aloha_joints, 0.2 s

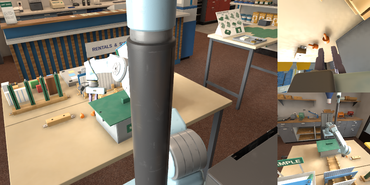R joints 10 71 27 43 -40 103 17, 707 43 65, -31 29 -91, -69 -72 1, 18. Torso joints 512. Base. Camera -238 309 661, 74 -45 -50, -53 -85 -3
[0.169, 1.247, 0.477, 0.758, -0.705, 1.804, 0.298, 0.25, 0.512, 0.000, 0.000, 0.000]

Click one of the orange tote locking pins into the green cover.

[0.171, 1.249, 0.477, 0.768, -0.700, 1.787, 0.306, 0.25, 0.512, 0.000, 0.000, 0.000]
